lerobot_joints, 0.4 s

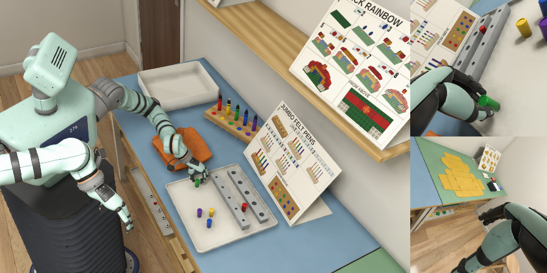R joints 139 71 -104 115 -110 81 -131, 478 -144 1187, 0 0 -100, 100 0 0, 81, tips 13 -10 103, 18 89 104, 3 90 105. L joints -1 49 -10 129 45 -103 96, 383 358 819, 0 0 -100, -86 -52 0, 20, tips 13 -25 105, 19 -59 107, 3 -57 107. Torso joints 246. Base. Camera 1005 -553 2064, -41 62 -67, 81 58 5
{"right_j1.pos": 138.5, "right_j2.pos": 70.6, "right_j3.pos": -103.8, "right_j4.pos": 114.6, "right_j5.pos": -109.7, "right_j6.pos": 80.7, "right_j7.pos": -131.3, "right_grip.pos": 100, "right_thumb_x.pos": 12.6, "right_thumb_y.pos": -10.3, "right_thumb_z.pos": 103.3, "right_index_x.pos": 17.8, "right_index_y.pos": 89.0, "right_index_z.pos": 104.3, "right_middle_x.pos": 3.4, "right_middle_y.pos": 89.6, "right_middle_z.pos": 105.3, "left_j1.pos": -0.9, "left_j2.pos": 48.9, "left_j3.pos": -10.1, "left_j4.pos": 129.1, "left_j5.pos": 45.1, "left_j6.pos": -103.1, "left_j7.pos": 96.1, "left_grip.pos": 25, "left_thumb_x.pos": 13.2, "left_thumb_y.pos": -25.1, "left_thumb_z.pos": 105.4, "left_index_x.pos": 18.6, "left_index_y.pos": -58.7, "left_index_z.pos": 107.0, "left_middle_x.pos": 3.0, "left_middle_y.pos": -57.5, "left_middle_z.pos": 107.2, "t1.pos": 245.9, "forward.pos": 0.0, "left.pos": 0.0, "turn_left.pos": 0.0}

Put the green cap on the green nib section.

{"right_j1.pos": 138.5, "right_j2.pos": 70.6, "right_j3.pos": -103.8, "right_j4.pos": 114.6, "right_j5.pos": -109.7, "right_j6.pos": 80.7, "right_j7.pos": -131.3, "right_grip.pos": 100, "right_thumb_x.pos": 12.6, "right_thumb_y.pos": -10.3, "right_thumb_z.pos": 103.3, "right_index_x.pos": 17.8, "right_index_y.pos": 89.0, "right_index_z.pos": 104.3, "right_middle_x.pos": 3.4, "right_middle_y.pos": 89.6, "right_middle_z.pos": 105.3, "left_j1.pos": -0.9, "left_j2.pos": 48.9, "left_j3.pos": -10.1, "left_j4.pos": 129.1, "left_j5.pos": 45.1, "left_j6.pos": -103.2, "left_j7.pos": 96.1, "left_grip.pos": 0, "left_thumb_x.pos": 13.7, "left_thumb_y.pos": -31.6, "left_thumb_z.pos": 103.8, "left_index_x.pos": 18.5, "left_index_y.pos": -54.0, "left_index_z.pos": 107.0, "left_middle_x.pos": 3.0, "left_middle_y.pos": -50.1, "left_middle_z.pos": 106.0, "t1.pos": 245.9, "forward.pos": 0.0, "left.pos": 0.0, "turn_left.pos": 0.0}
